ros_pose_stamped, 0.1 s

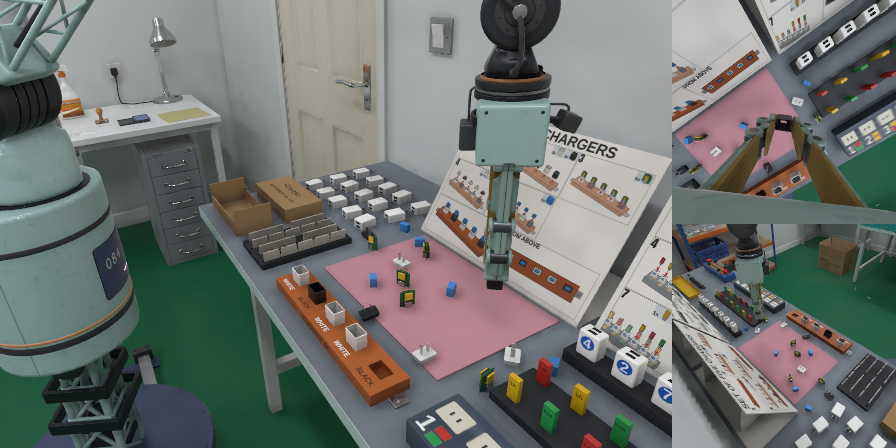R 827 -290 154, 2 0 -100, -29 -96 0, 32. Base. Camera 573 -895 536, 3 89 -45, 100 -6 -5
pose: {position: {x: 0.8274, y: -0.2903, z: 0.1544}, orientation: {x: -0.989, y: 0.147, z: -0.010, w: 0.000}}
gripper: {position: 0.0319}
base: {forward: 0.0000, left: 0.0000, turn_left: 0.000}

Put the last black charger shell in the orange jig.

pose: {position: {x: 0.7751, y: -0.3088, z: 0.1478}, orientation: {x: -0.998, y: 0.065, z: -0.001, w: -0.001}}
gripper: {position: 0.0000}
